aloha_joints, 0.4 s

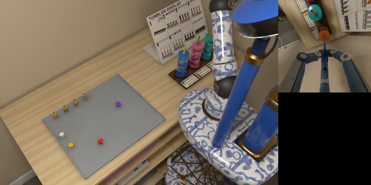R joints 26 43 -55 58 34 92 -17, 400 -433 1183, 0 -3 -100, 61 -79 3, 1, tips 0 -8 146, 8 5 145, -7 4 146. Torso joints 593. Base. Camera -294 767 2084, 48 -38 -79, -64 -77 -2
[0.446, 0.750, -0.962, 1.008, 0.587, 1.603, -0.304, 0.01, 0.000, -0.008, 0.146, 0.008, 0.005, 0.145, -0.007, 0.004, 0.146, 0.593, 0.000, 0.000, 0.000]

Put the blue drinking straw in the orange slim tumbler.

[0.402, 0.765, -0.939, 1.179, 0.591, 1.439, -0.338, 0.15, 0.000, 0.012, 0.133, -0.018, -0.010, 0.124, 0.020, -0.012, 0.124, 0.593, 0.000, 0.000, 0.000]
